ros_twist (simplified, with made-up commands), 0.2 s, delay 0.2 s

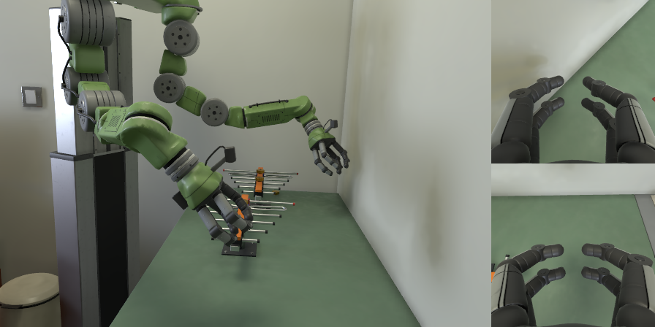R 607 -335 177, 63 29 -72, 42 -91 0, 22, tips 19 -19 131, 18 19 131, -18 19 131, -18 -19 131. L 608 328 175, 64 -30 -71, -43 -90 0, 26, tips 18 21 147, 18 -21 147, -18 -21 147, -18 21 146. Base. Camera 907 -942 444, -44 88 -20, 89 45 4

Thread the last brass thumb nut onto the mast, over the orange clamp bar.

right_twist: {linear: {x: 0.000, y: 0.000, z: 0.000}, angular: {x: 0.00, y: 0.00, z: 0.00}}
right_gripper: {position: 0.023}
right_thumb: {thumb_x: 0.000, thumb_y: 0.000, thumb_z: 0.000}
right_index: {index_x: 0.000, index_y: 0.000, index_z: 0.000}
right_middle: {middle_x: 0.000, middle_y: 0.000, middle_z: 0.000}
right_ring: {ring_x: 0.000, ring_y: 0.000, ring_z: 0.000}
left_twist: {linear: {x: -0.112, y: 0.066, z: -0.011}, angular: {x: 0.10, y: 0.27, z: 0.33}}
left_gripper: {position: 0.046}
left_thumb: {thumb_x: 0.000, thumb_y: 0.012, thumb_z: 0.000}
left_index: {index_x: 0.000, index_y: -0.007, index_z: 0.000}
left_middle: {middle_x: 0.000, middle_y: -0.012, middle_z: 0.000}
left_ring: {ring_x: 0.000, ring_y: 0.012, ring_z: 0.000}
cmd_vel: {linear: {x: 0.000, y: 0.000}, angular: {z: 0.00}}
